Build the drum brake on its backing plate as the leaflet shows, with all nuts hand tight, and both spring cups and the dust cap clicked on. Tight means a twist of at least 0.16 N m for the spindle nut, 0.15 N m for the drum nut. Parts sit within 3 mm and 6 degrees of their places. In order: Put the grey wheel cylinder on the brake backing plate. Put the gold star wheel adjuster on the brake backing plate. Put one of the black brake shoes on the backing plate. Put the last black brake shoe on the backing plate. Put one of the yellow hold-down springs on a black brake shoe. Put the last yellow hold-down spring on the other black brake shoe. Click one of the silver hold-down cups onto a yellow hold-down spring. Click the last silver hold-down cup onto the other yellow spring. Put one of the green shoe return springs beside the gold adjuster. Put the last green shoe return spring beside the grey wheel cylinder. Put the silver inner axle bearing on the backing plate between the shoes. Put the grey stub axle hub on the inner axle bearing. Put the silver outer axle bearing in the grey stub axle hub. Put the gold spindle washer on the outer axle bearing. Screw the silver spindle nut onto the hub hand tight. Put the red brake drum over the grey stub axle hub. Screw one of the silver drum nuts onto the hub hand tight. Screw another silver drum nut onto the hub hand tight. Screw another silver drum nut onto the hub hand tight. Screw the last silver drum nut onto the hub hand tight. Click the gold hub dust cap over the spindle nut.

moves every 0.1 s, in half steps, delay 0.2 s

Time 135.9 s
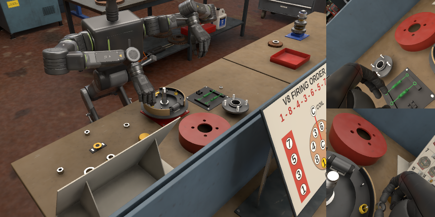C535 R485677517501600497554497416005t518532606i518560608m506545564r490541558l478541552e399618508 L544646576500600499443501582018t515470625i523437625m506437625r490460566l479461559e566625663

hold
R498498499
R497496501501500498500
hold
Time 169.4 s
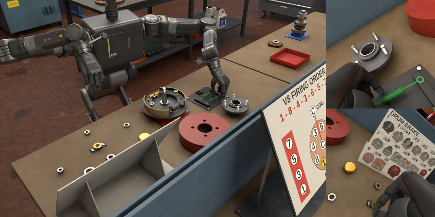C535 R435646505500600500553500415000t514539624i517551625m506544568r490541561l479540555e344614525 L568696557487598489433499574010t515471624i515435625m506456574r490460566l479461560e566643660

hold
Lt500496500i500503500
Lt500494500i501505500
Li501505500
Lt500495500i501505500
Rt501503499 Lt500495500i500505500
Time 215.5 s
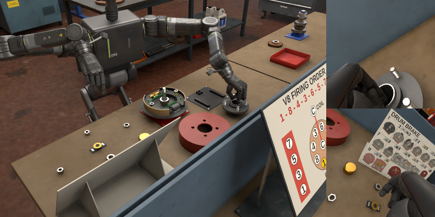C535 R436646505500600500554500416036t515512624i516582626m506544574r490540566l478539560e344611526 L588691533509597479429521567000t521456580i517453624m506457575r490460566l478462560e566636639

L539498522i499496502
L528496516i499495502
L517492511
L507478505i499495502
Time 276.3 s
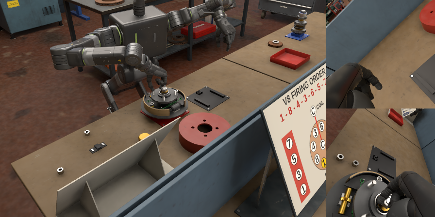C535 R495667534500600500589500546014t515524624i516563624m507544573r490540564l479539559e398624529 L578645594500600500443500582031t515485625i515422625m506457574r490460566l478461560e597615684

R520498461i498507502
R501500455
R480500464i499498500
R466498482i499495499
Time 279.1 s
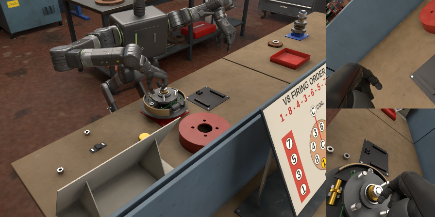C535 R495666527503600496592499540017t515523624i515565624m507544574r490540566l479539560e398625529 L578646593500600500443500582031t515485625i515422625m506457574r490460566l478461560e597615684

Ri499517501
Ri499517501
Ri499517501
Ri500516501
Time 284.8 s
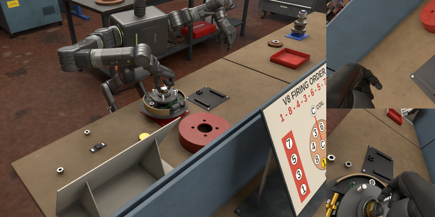C535 R502667533500600500589500546019t515523624i515570625m507544574r490540566l479539560e406624527 L579646593500600500443500582031t515485625i515422625m506457574r490460566l478461560e597615684

hold
R498496499
R496492499
R490492498
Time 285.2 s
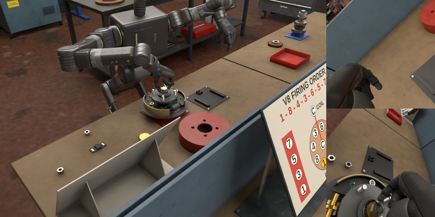C535 R502667533500600500589500546019t515523624i515570625m507544574r490540566l479539560e406624527 L579646593500600500443500582031t515485625i515422625m506457574r490460566l478461560e597615684

R487494495
R488498480
R491500468
R483500467
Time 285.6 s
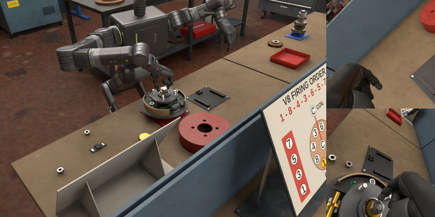C535 R501666532500600500589500546019t515523624i515571625m507544574r490540566l479539560e405624527 L579646593500600500443500582031t515485625i515422625m506457574r490460566l478461560e597615684

R472500478
R462500498i500495500e468496511
R461500517e465498512
R470500538i502492499e475498509
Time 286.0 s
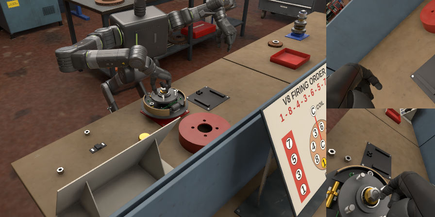C535 R498666526500600500589500546022t515523624i514576626m507544574r490540566l479539560e403625527 L579646593500600500443500582031t515485625i515422625m506457574r490460566l478461560e597615684

R484500556i502491499
R503500564i502495499
R526500536500496500500i500505501
R539502505i500505501
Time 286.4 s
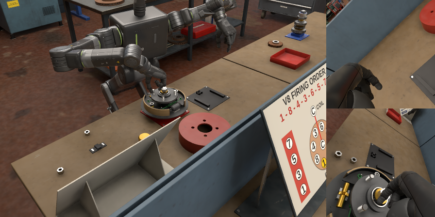C535 R493666531500600500589500545016t515523624i516563624m507543574r490540566l479539560e397625529 L578646593500600500443500582031t515485625i515422625m506457574r490460566l478461560e597615684

R538502481i499505501
R523498464
R506498459i498503500
R484498465i499499500
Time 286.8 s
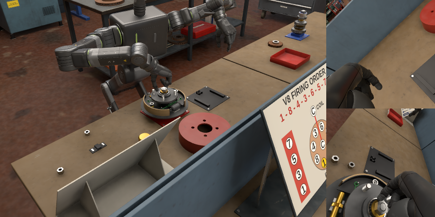C535 R500667533500600500589500546020t515523624i516571626m507544574r490540566l479539560e403624528 L579646593500600500443500582031t515485625i515422625m506457574r490460566l478461560e597615684

R470500479
R461498500e468496511
R463498517i501495499
R470498538i502492499
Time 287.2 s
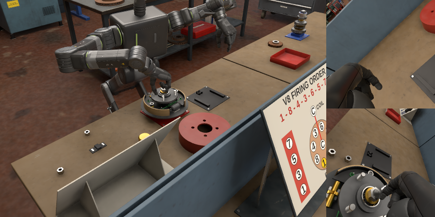C535 R498667526500600500589500546022t515523624i513576626m507544574r490540566l479539560e403626527 L579646593500600500443500582031t515485625i515422625m506457574r490460566l478461560e597615684

R484500556i502491499
R502500565i502491499
R523498546i500504501
R539500509i500506501
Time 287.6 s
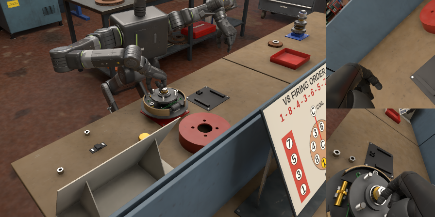C535 R493667531500600500590500544015t515523624i516562624m507543574r490540566l479539560e397625529 L578646592500600501443500582031t515485625i515422625m506457574r490460566l478461560e597615684

R541502484i500505501
R530500484i499505501
R517500494i498504500
R507498505i499501500
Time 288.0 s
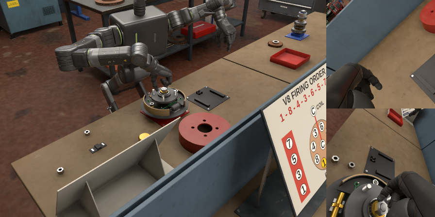C535 R500667533500600500589500546019t515523624i516570625m507544574r490540566l479539560e403624528 L579646594500600500443500582031t515485625i515422625m506457574r490460566l478461560e597615684

hold
Ri500499500
hold
hold
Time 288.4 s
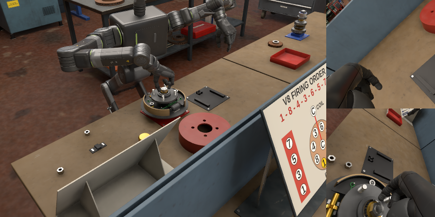C535 R502667533500600500589500546020t515523624i515572625m507544574r490540566l479539560e406624527 L579646593500600500443500582031t515485625i515422625m506457574r490460566l478461560e597615684

R498498499
R496498499
R491498496
R488498493
R490498481
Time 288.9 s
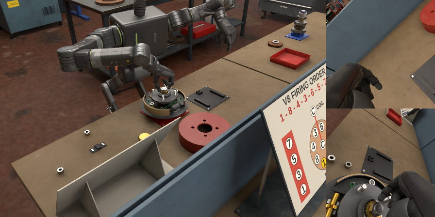C535 R502667533500600500589500546020t515523624i515571625m507544574r490540566l479539560e405624527 L579646593500600500443500582031t515485625i515422625m506457574r490460566l478461560e597615684

R493498469
R482498469e490500503
R470498479e475498507
R460498497i501495500
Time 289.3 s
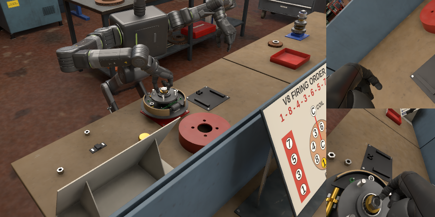C535 R501667529500600500589500546021t515523624i515573626m507544574r490540566l479539560e405625527 L579646593500600500443500582031t515485625i515422625m506457574r490460566l478461560e597615684

R461498517
R472498538i502492499
R484498556
R493490545
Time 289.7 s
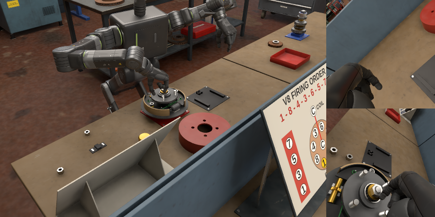C535 R495667525501600499589500545021t515523624i514574626m507543574r490540566l479539560e399625529 L579646593500600500443500582031t515485625i515422625m506457574r490460566l478461560e597615684

R498484521i500504501
R514480503i500504501
R534480496
R546486497i499502500
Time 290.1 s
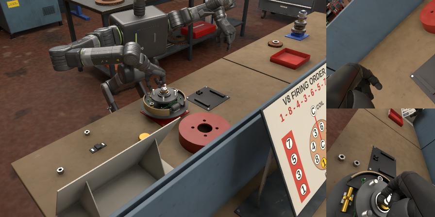C535 R493666533500600500589500546018t515523624i516567625m507544574r490540566l479539560e397625530 L578645594500600500443500582031t515485625i515422625m506457574r490460566l478461560e597615684

R546496499
R528502500e526494493
Re512492498
hold
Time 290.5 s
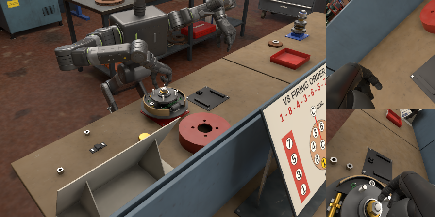C535 R500663533500600500589500546019t515523624i515571625m507544574r490540566l479539560e404623527 L579646593500600500443500582031t515485625i515422625m506457574r490460566l478461560e597615684

hold
hold
R497504501500506500500
R497512501500512500500
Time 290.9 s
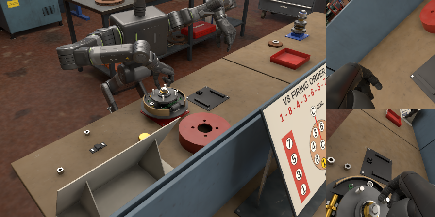C535 R502663533500600500589500546019t515523624i515571625m507544574r490540566l479539560e406622527 L579646593500600500443500582031t515485625i515422625m506457574r490460566l478461560e597615684

R497518501
R497518503
R497512501
hold
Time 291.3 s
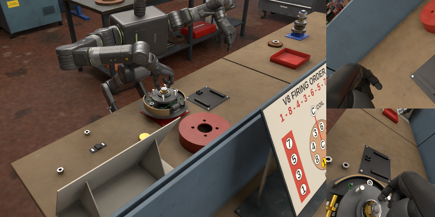C535 R502665533500600500591500541019t515523624i515571625m507544574r490540566l479539560e404623527 L579646593500600500443500582031t515485625i515422625m506457574r490460566l478461560e597615684

hold
hold
Rt500504500i500495500
hold
Rt500504500i500495500
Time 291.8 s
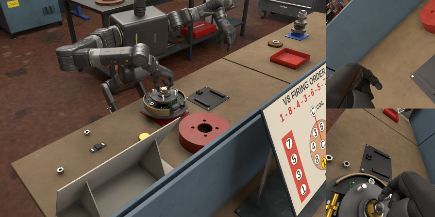C535 R502667533500600500591500541019t515523624i515571625m507544574r490540566l479539560e404624527 L579646593500600500443500582031t515485625i515422625m506457574r490460566l478461560e597615684

Rt500503500i500495500
Rt500503500i500499500
Rt500503501
Rt500503500
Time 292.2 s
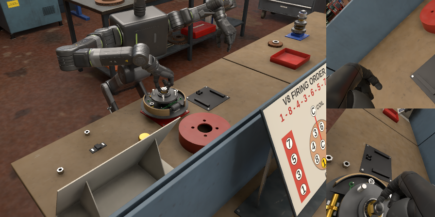C535 R502667533500600500591500541012t515528624i515566626m507543574r490540566l479539560e404624527 L579646593500600500443500582031t515485625i515422625m506457574r490460566l478461560e597615684

Rt500500499i500497500
Rt501513496i502484496m500500498r500500498l500500499
Rt503525490i505472489m500500497r500500497l501500497
Rt504534485i507465483m500500497r500500497
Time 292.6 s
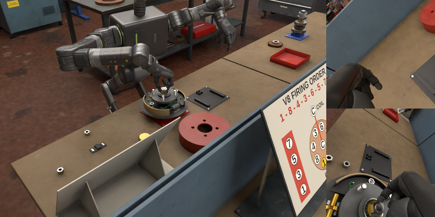C535 R502667533500600500591500541011t515529624i515566626m507544574r490540566l479539560e404624527 L579646593500600500443500582031t515485625i515422625m506457574r490460566l478461560e597615684

Rm500500497r500500497l501501497
Rm500500497r500500497l501500497
R497498501498502499500m500500497r500500497l500500498
R498498499498522499500t506533485m500500497r500500497l500500498
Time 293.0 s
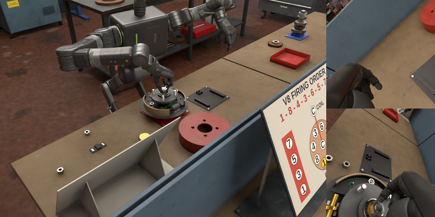C535 R502667533500600500591500541007t514531624i516564625m507544570r490540562l479539556e404624527 L579646593500600500443500582031t515485625i515422625m506457574r490460566l478461560e597615684

R498498499500556500500
R497498501500582500500m500500497r500501497l500501498
R497498501500590500500e481462514
R497498501498590499500m500500497l500501498
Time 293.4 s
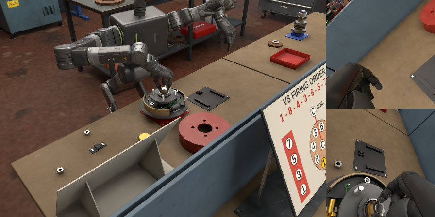C535 R502667533500600500598500519007t515531624i516564625m507544567r490540559l479540554e402623528 L579646593500600500443500582031t515485625i515422625m506457574r490460566l478461560e597615684

R497498501498592499500
R498498499498590499500m500501498r499501499l500501499
R498498499501574498500e538470498
R498498499501556498500
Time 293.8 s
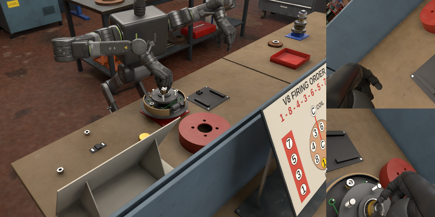C535 R502667533500600499591500458007t515531624i515564625m507544563r490541557l478541551e401616530 L579646593500600500443500582031t515485625i515422625m506457574r490460566l478461560e597615684

R498498499500544500500t505533485r500502499
R498498499499542502500
R496498499500540500500
R496498499500540500500
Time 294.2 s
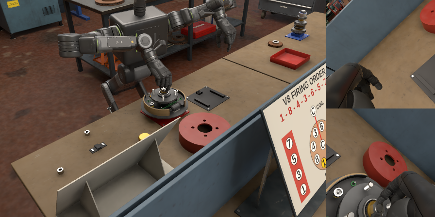C535 R502667533500600500568499427008t515531624i516563625m507545563r490542556l478541551e407611529 L579646593500600500443500582031t515485625i515422625m506457574r490460566l478461560e597615684

R496498499500540500500
R496498499500540500500
R496498499500534500500t510533485
R494498498499524502500
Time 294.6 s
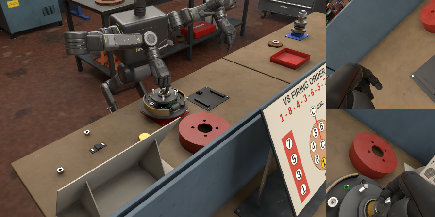C535 R502667533501600500546499411008t512531624i516563625m507545563r490543556l478541551e415609529 L579646593500600500443500582031t515485625i515422625m506457574r490460566l478461560e597615684

R494498498499516502500e518486503
R494498498500514500500
R494498500500516500500
R494498500502516501500t512534484
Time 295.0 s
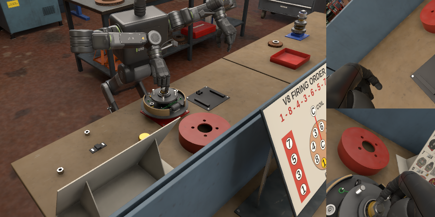C535 R502667533500600499533499405008t511531623i516563625m507545563r490543556l478541551e420607529 L579646593500600500443500582031t515485625i515422625m506457574r490460566l478461560e597615684

R494498498502514501500
R494498498502514501500
R494498500499516502500t513534484i505468484
R496498500499516502500
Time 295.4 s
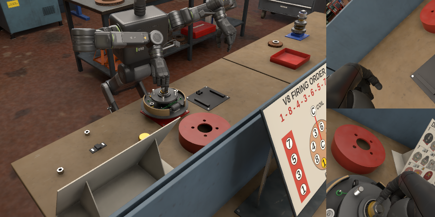C535 R502667533501600499524499403008t511531623i517563625m507545563r490543556l478541551e422606529 L579646593500600500443500582031t515485625i515422625m506457574r490460566l478461560e597615684

R496498500500514500500
R494498500502514501500t514534484
R494498500502516501500
R496498500502516501500
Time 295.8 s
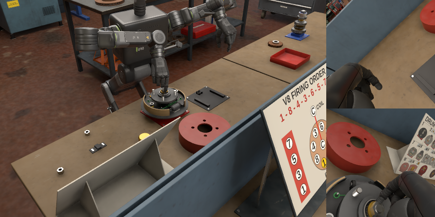C535 R502667533501600499514499401008t511531623i517563625m507545563r490543556l478541551e425605529 L579646593500600500443500582031t515485625i515422625m506457574r490460566l478461560e597615684

R497498501500494500500t516535484
hold
hold
R497498501500502500500
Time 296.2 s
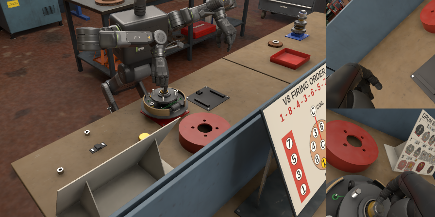C535 R502667533500600499513499401008t511531624i517563625m507545563r490543556l478541551e427605529 L579646593500600500443500582031t515485625i515422625m506457574r490460566l478461560e597615684

hold
Rt509519494i502483494
Rt501500500i500499500
Rt500499500i500501500
Rt500499500i499501500
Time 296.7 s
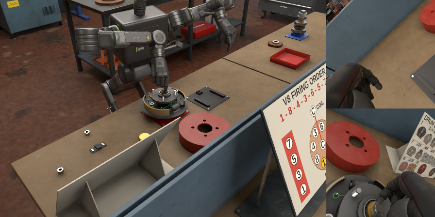C535 R502667533500600499514499401009t512531624i517563625m507545563r490543556l478541551e426605529 L579646593500600500443500582031t515485625i515422625m506457574r490460566l478461560e597615684

Rt501499500i500502500
Rt501498500i500502500
Rt501496500i500504500
Ri500503500
Rt501497500i499501500m500499504r500498504l500500502
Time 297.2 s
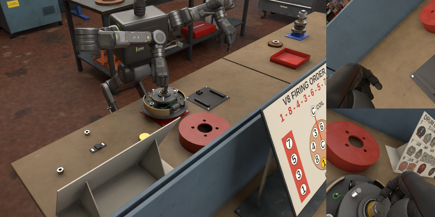C535 R502667533500600499513499401014t512527624i517567626m507545563r490543556l478541551e426605529 L579646593500600500443500582031t515485625i515422625m506457574r490460566l478461560e597615684

Rt502499500m500499506r500499504l500499503
R497494501t502500500i498499500m499500507r500498507l501498506
R497484501i499500500m499500506
R497476501m500500505r500500503l500500503
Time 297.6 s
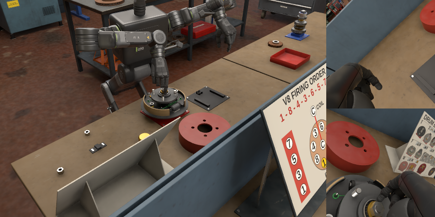C535 R502667533500600499513499401017t513524624i516569626m507544567r490542559l478541554e426605529 L579646593500600500443500582031t515485625i515422625m506457574r490460566l478461560e597615684

R497470501m500499503r500500502l500500502
R497474501m500500502r500500502
R498484499
Rr500500502l501500501
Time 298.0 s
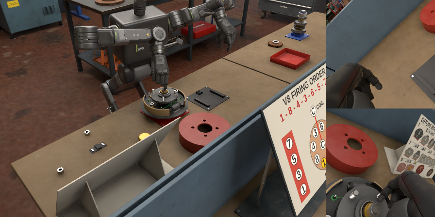C535 R502663533500600499513499401017t514524624i515569626m506543573r490541564l478540558e426604530 L579646593500600500443500582031t515485625i515422625m506457574r490460566l478461560e597615684

Rm500500501
R497498501
R497496501
R497482501t501501501
R497468501
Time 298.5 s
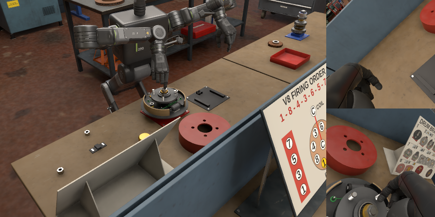C535 R502662533500600499513499401017t514524624i516569626m506543574r490541566l479539559e425603530 L579646593500600500443500582031t515485625i515422625m506457574r490460566l478461560e597615684

R497460501e490478509
R497464501
R497476501
hold
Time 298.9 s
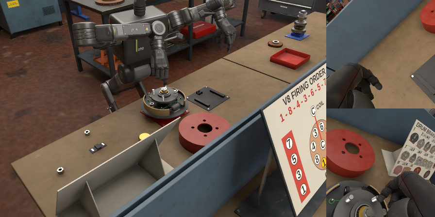C535 R502656533501600499513499401016t515525625i516569626m506543574r490541566l479539559e424601531 L579646593500600500443500582031t515485625i515422625m506457574r490460566l478461560e597615684

hold
hold
B504501500
B514502500
B528505500
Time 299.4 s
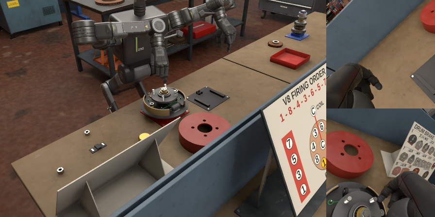C535 R502654533500600499513499401016t515525625i516569626m506543574r490541566l479539559e424599532 L579646593500600500443500582031t515485625i515422625m506457574r490460566l478461560e597615684

B542507500
B551509500
B554510500
B551510500
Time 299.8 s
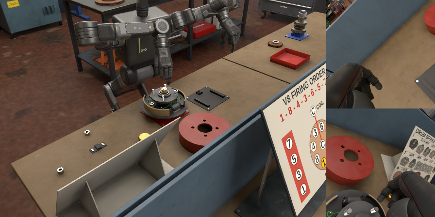C535 R508654526501600498513498401016t515525625i516569626m506543574r490541566l479539559e431599524 L585645587501600500443501582031t515485625i515422625m506457574r490460566l478461560e604615676

B544508500
B532505500
B517503500
hold
